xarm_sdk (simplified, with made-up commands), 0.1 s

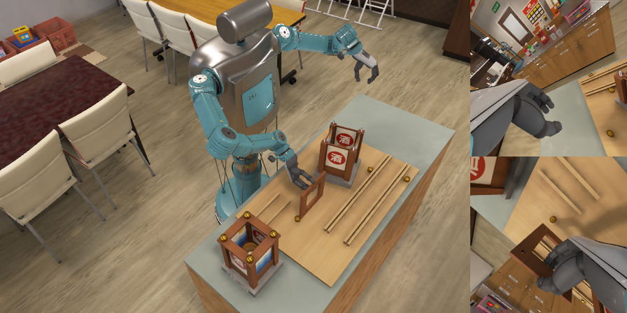R 539 -179 1002, 100 -2 -3, -3 0 -100, 26, tips 15 26 124, 21 67 125, 5 68 125. L 440 341 1150, 0 0 -100, -92 -39 0, 30, tips 15 -25 125, 21 -69 126, 4 -69 126. Base. Camera 986 -939 2101, -52 45 -73, 73 68 -10
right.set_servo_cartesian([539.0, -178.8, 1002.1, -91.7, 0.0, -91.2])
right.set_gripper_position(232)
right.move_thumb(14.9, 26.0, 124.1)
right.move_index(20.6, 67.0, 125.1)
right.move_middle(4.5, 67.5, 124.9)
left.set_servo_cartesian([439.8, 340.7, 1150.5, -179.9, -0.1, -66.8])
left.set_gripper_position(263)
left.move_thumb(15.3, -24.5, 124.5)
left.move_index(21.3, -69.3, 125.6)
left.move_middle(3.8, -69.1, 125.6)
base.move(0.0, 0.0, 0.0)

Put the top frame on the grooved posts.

right.set_servo_cartesian([539.3, -177.1, 1008.6, -92.9, 0.8, -92.2])
right.set_gripper_position(100)
right.move_thumb(17.2, 50.8, 116.0)
right.move_index(20.1, 51.0, 119.8)
right.move_middle(4.1, 58.8, 121.6)
left.set_servo_cartesian([439.9, 340.7, 1150.3, -179.9, -0.1, -66.8])
left.set_gripper_position(262)
left.move_thumb(15.4, -24.3, 124.5)
left.move_index(21.2, -69.0, 125.8)
base.move(0.0, -0.1, 0.0)
